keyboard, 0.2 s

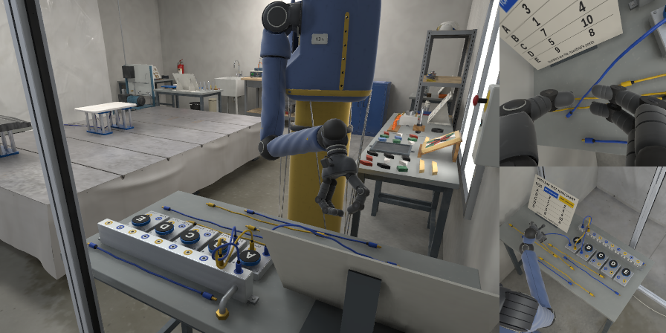R 274 444 830, 3 79 -61, -65 48 58, 24, tips 0 -24 159, 15 22 160, -15 22 160. Base. Camera 605, 0 34 94, 100 0 0

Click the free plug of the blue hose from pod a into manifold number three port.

> d26 s8 i6 e2 j1
